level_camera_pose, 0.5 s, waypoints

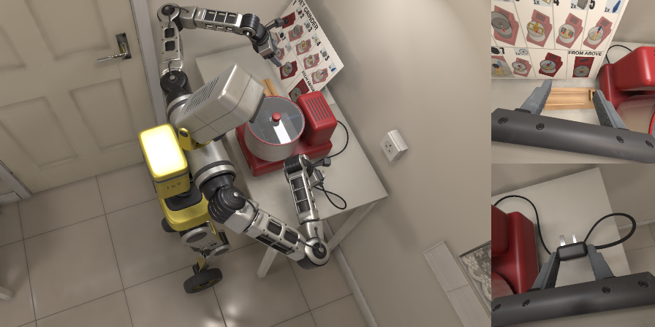R 364 1365 660, 54 81 21, 36 0 -93, 47. L 213 1237 1112, 57 82 9, 16 0 -99, 70. Base. Camera 1491, 7 89 46, 100 -7 0
R591841415554581521536500407047 L553809528557582509516500401070 B500500500

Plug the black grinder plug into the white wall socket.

R591841415555581521536500407037 B525500500
